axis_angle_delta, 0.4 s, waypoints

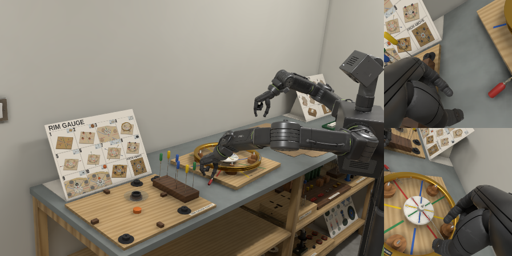R 460 -237 252, -1 11 -99, 95 30 2, 15, tips 12 20 104, 12 59 106, 5 36 62, -8 34 55, -18 33 50. L 616 137 75, -1 -11 -99, -99 13 0, 12, tips 13 -22 105, 13 -57 105, 5 -37 62, -8 -33 53, -18 -32 49. Base. Camera 325 1698 787, 22 -92 -31, -97 -25 7

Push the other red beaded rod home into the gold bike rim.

right position: 0.0 0.0 0.0; gripper: 1.5; thumb: 0.0 -0.1 0.0; index: 0.0 -0.1 -0.1; middle: 0.0 0.0 0.0; ring: 0.0 0.1 0.0; little: 0.1 0.0 0.0
left position: 0.1 -1.1 -2.0; rotation: -0.98 0.04 0.18 20.6; gripper: 1.3; thumb: 0.0 0.1 0.0; index: 0.0 -0.1 0.0; middle: 0.0 0.0 0.1; ring: -0.1 0.0 0.2; little: 0.0 0.0 0.1
base: 0.0 0.0 0.0
